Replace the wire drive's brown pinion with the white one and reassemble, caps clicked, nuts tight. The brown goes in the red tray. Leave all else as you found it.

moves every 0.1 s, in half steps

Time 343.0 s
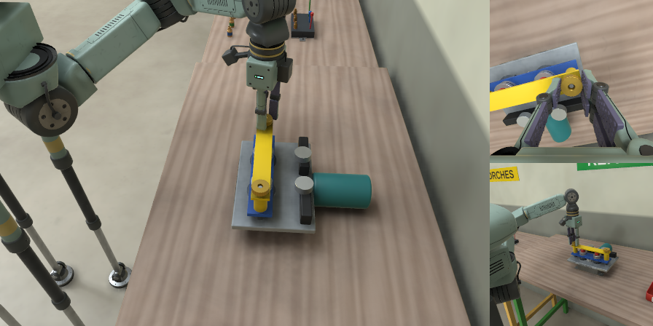C545 R510634415500600500533500594029e455600480

R502500501500462500500
R502500501500432500500
R500500500500408500500e482466501
R498500499501398498500
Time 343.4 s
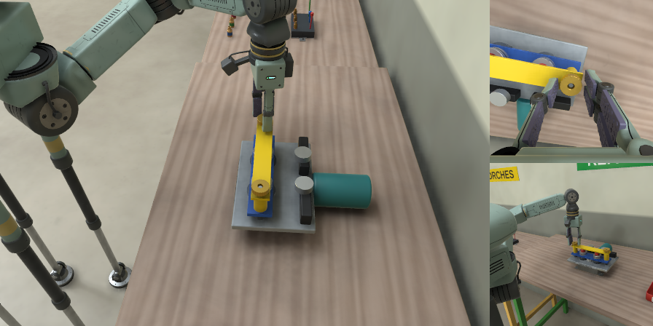C545 R510634415500600500479500598039e453595480

R498500499501396498500
R500500500498394499500
R500500500498394499500e494490500
R500500500500396500500e500500500
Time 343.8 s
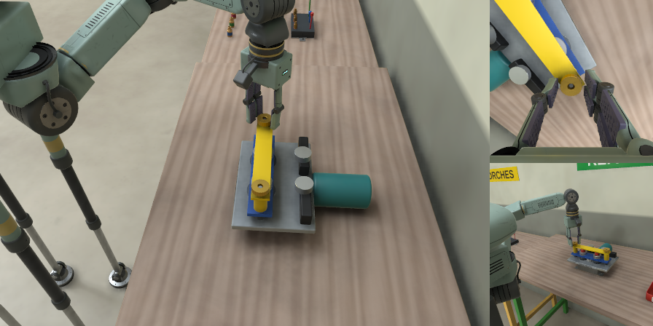C545 R510634415500600500415500553039e450590480

R500500500500394500500e503504499
R500500500500394500500e498498499
R500500500500396500500e502504501
R500500500500396500500e500500500
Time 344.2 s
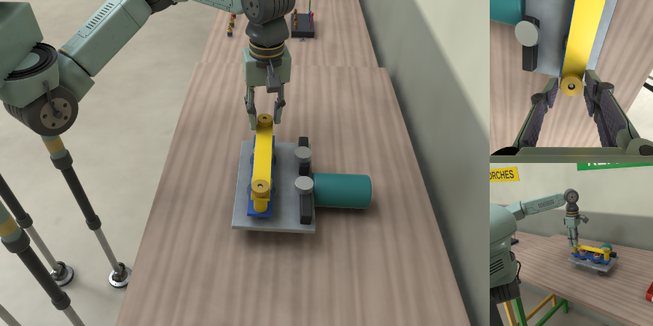C545 R510634415500600500403500477039e450590480

R500500500500392500500e502502501
R500500500500394500500e500498500
R500500500500396500500e502504501
R500500500500396500500e498500499
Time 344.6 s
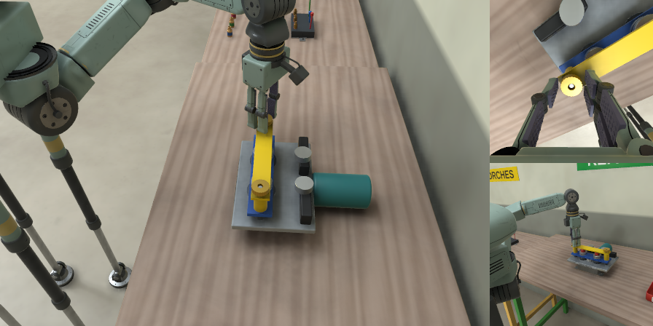C545 R510634415500600500448500415039e450590480

R500500500500394500500e500502500
R500498500500392500500e498496499
R500500500500396500500e502502501
R500500500500394500500e500500500
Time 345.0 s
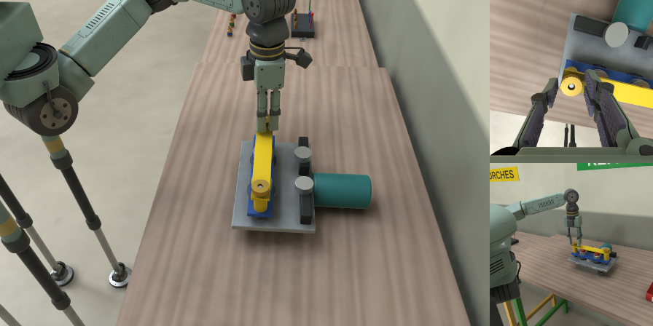C545 R510634415500600500525500403039e450590480

R500500500500394500500e502504501
R500500500500394500500e500498500
R500500500500400500500e502504501
R500500500500418500500
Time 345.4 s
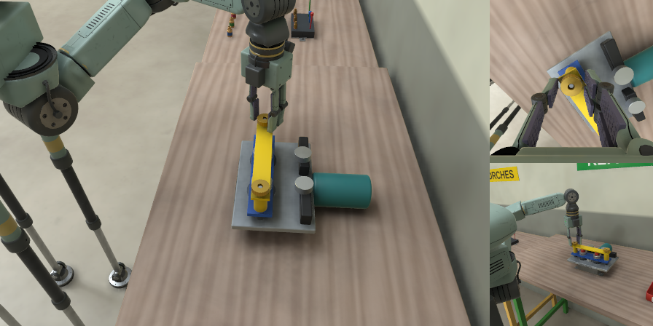C545 R510634415500600500585500447039e450590480

R500500500500438500483
R500500500500470500500
R500500500500500500500
R500500500500520500500
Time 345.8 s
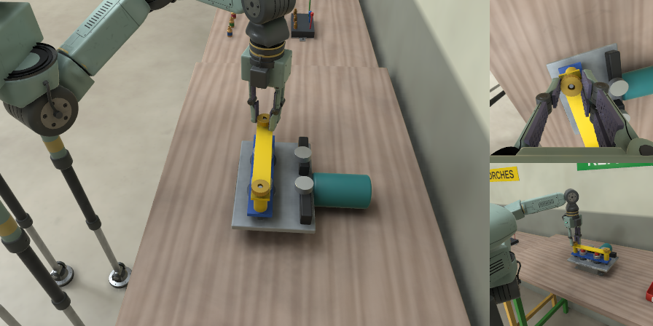C545 R510634415500600500592500461030e449588479

R500500500500536500500
R500500500500566500500e515530506
R500500500500592500500
R500500500500602500490
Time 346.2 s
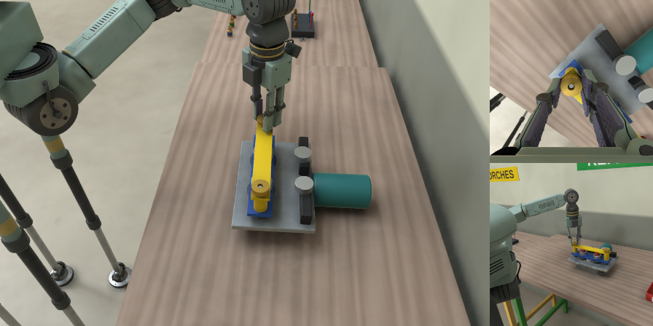C545 R510634415500600500559500419030e452594480

R500500500500604500500
R500500500500604500500
R500500500500604500500e503506499
R500500500500604500500
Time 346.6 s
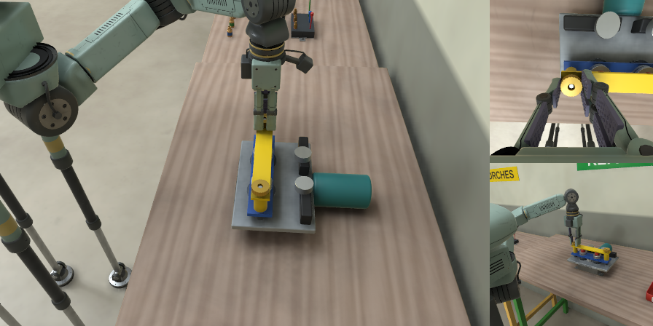C545 R510634415500600500485500401029e454599481

R500500500500606500500e498494499
R500500500500604500500
R500500500500604500500e497496501
R500500500500608500500e498494499
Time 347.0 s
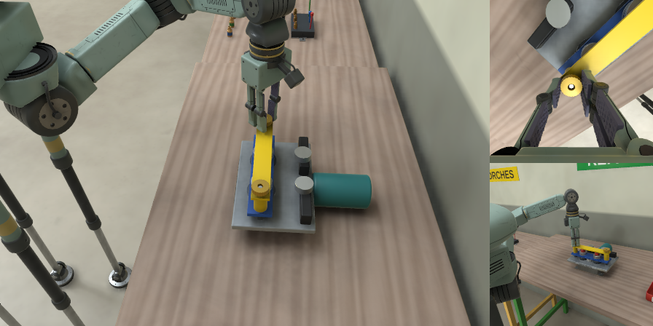C545 R510634415500600500419500442029e454599481

R500500500500606500500e500500500
R500500500500604500500e498496499
R500500500500604500500
R500500500500606500500e498496499
